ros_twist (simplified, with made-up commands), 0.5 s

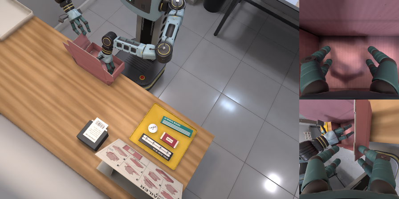R 427 -149 147, 18 75 -63, 0 -64 -77, 44, tips 18 -31 131, 19 29 131, -19 30 131, -19 -30 131. L 505 38 24, 41 0 -91, 1 -100 0, 87, tips 19 52 131, 19 -52 131, -19 -53 131, -19 53 131. Base. Camera 972 566 1215, -37 -14 -92, -57 82 10

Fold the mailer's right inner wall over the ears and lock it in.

right_twist: {linear: {x: 0.087, y: -0.196, z: -0.084}, angular: {x: -0.15, y: -0.09, z: -0.10}}
right_gripper: {position: 0.045}
right_thumb: {thumb_x: 0.000, thumb_y: 0.000, thumb_z: 0.000}
right_index: {index_x: 0.000, index_y: 0.003, index_z: -0.001}
right_middle: {middle_x: 0.000, middle_y: 0.000, middle_z: 0.000}
right_ring: {ring_x: 0.000, ring_y: 0.000, ring_z: 0.000}
left_twist: {linear: {x: 0.000, y: 0.000, z: 0.000}, angular: {x: 0.00, y: 0.00, z: 0.00}}
left_gripper: {position: 0.087}
left_thumb: {thumb_x: 0.000, thumb_y: 0.000, thumb_z: 0.000}
left_index: {index_x: 0.000, index_y: 0.000, index_z: 0.000}
left_middle: {middle_x: 0.000, middle_y: 0.001, middle_z: 0.002}
left_ring: {ring_x: 0.000, ring_y: -0.003, ring_z: 0.000}
cmd_vel: {linear: {x: 0.000, y: 0.000}, angular: {z: 0.000}}
